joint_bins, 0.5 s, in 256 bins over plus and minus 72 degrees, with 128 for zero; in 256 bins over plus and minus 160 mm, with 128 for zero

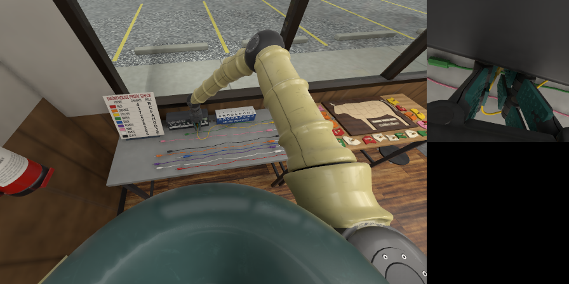R joints 103 1 33 78 -54 -42 50, 805 39 46, -1 0 -100, 6 -100 0, 12. Torso joints 810. Base. Head -6 55. Camera 121 -8 827, 57 -6 -82, -10 -99 0

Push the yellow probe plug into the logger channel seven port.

129 128 127 130 128 129 130 61 128 128 128 128 128 128
